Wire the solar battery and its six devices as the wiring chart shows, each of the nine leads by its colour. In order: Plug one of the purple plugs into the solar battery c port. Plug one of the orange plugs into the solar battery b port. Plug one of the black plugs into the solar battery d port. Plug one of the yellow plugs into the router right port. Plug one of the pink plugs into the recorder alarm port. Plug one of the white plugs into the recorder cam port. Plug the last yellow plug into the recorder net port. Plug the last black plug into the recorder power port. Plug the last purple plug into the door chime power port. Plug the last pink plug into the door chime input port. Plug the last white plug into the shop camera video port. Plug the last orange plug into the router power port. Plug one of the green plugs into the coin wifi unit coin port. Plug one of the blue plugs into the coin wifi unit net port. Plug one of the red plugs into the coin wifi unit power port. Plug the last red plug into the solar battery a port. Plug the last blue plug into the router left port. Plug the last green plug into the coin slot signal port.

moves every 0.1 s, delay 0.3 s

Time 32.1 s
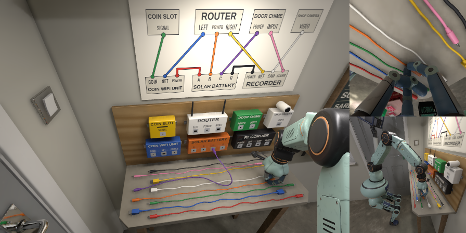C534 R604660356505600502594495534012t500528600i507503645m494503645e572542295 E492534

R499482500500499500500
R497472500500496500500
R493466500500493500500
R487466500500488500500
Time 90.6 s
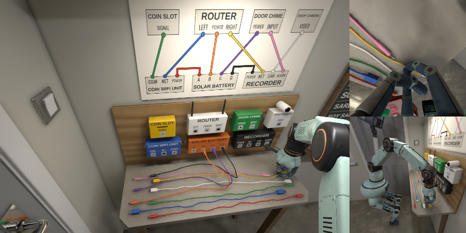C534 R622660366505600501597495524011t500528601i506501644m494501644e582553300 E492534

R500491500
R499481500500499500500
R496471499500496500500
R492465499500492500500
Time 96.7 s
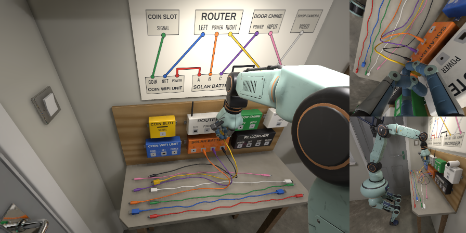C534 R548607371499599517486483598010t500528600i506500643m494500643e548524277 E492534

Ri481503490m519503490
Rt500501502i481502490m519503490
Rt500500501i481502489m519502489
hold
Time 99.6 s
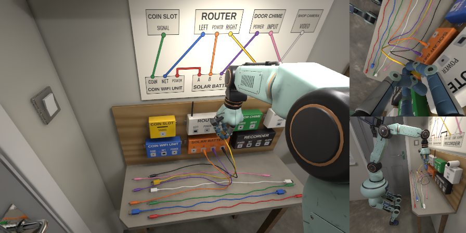C534 R547604368500600503488497599011t500528602i506500643m494500643e548526280 E492534

R501500491500501500500
R503501483500502500500
R509506477500507500500
R514512477500512500500
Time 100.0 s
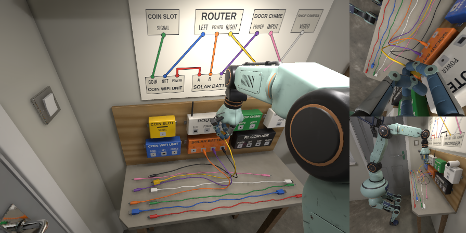C534 R547603368500600503487497599011t500528602i506500643m494500643e548526280 E492534

R517517484500516500500
R517519492500517500500
R517520496500518500500
R516521497500518500500
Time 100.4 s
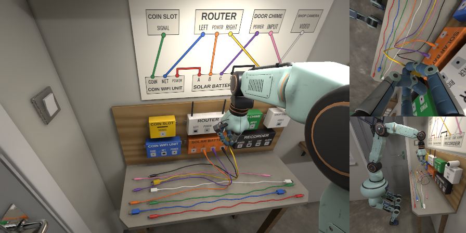C534 R551606359500600503498497600011t500528602i506500643m494500643e549521273 E492534

R516521497501517500500
R516520498501517500500
R516520498500518500500
R517521498500518499500
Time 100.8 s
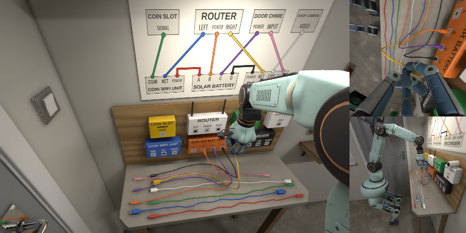C534 R558615356501600503525497597011t500528602i506500643m494500643e551522274 E492534

R516522497500518499500
R516522497500517500500
R517524497501517500500
R517527497501518499500
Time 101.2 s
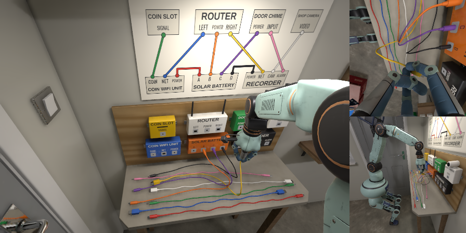C534 R565624355502600503549496587011t500528602i506500643m494500643e553523276 E492534

R516529498500517499500
R515532498500516499500
R512532498501512499500
R508532498501508500500
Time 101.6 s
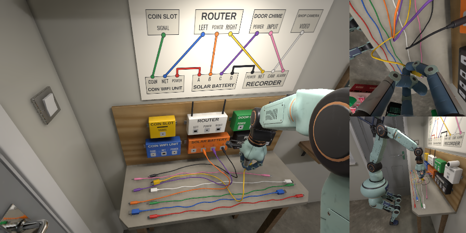C534 R573635354503600503571496571011t500528602i506500643m494500643e556526280 E492534

R505530499500505500500
R503526500500503500500
R501521500
R500517499
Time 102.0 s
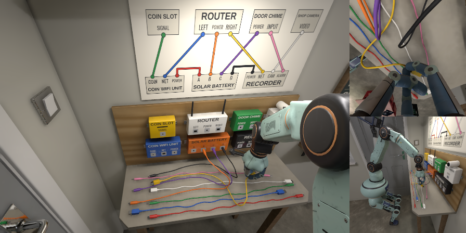C534 R578649353504600503583495556011t500528602i506500643m494500643e559531287 E492534

R500509500
hold
hold
Rt500499498i509505502m491505502
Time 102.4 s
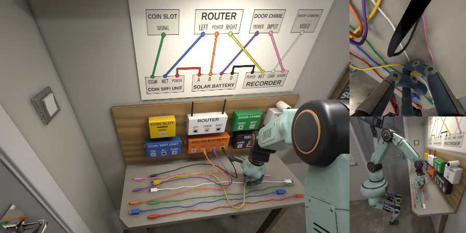C534 R579659353504600503584495554011t500528602i506500643m494500643e560536292 E492534

Rt500500499i507504500m493504500
Ri507503500m493504500
Ri509504501m493503499
Rt500500501i508504502m490505502
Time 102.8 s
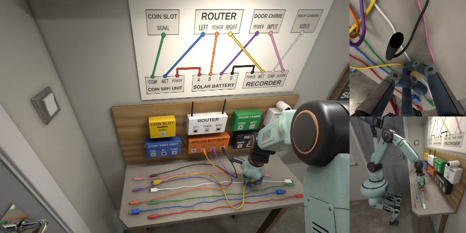C534 R579660353504600503584495554011t500528602i506501643m493501643e560536292 E492534

Ri505503502m494503502
Ri501502502m498503503
Rt500500498i499502502m502502502
hold
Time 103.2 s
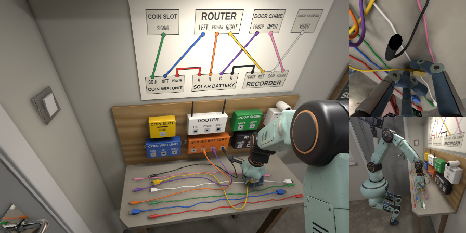C534 R579660353504600503584495554026t500528601i517506644m483505643e560536292 E492534

Rm502501501
hold
hold
Rt500500501
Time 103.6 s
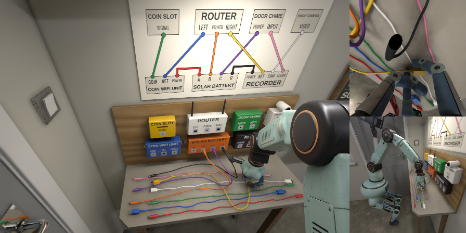C534 R579660353504600503584495554029t500528600i518509647m482509646e560536292 E492534

R500496500
R500488500t500500502
R502478501500499500500
R506468504500497499500i499501500
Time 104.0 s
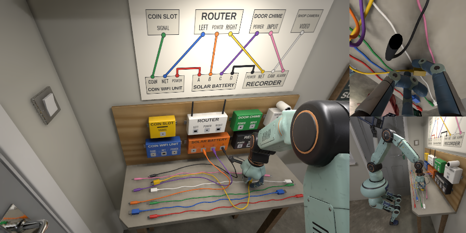C534 R579660353504600503584495554029t500528600i517509647m483509647e560536292 E492534

R508467505500496499500
R508475504500496500500
R506485503500497500500
R502494502
